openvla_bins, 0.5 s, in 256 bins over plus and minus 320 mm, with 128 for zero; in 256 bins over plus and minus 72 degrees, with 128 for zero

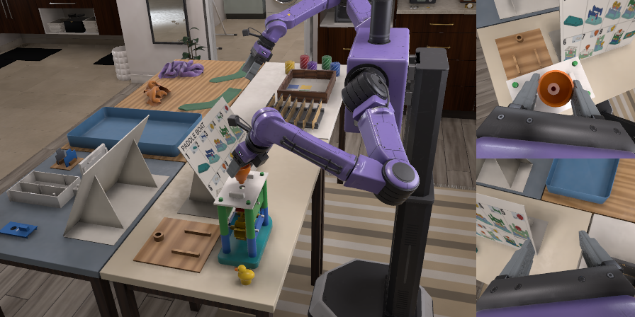R 38 -341 1875, -51 78 36, -14 -48 86, 80. L 5 25 1336, -34 51 79, 73 -39 57, 56. Base. Camera 963, -7 -86 -50

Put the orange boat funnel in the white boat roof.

128 128 128 128 128 128 216 128 130 130 127 128 128 124 128 128 128
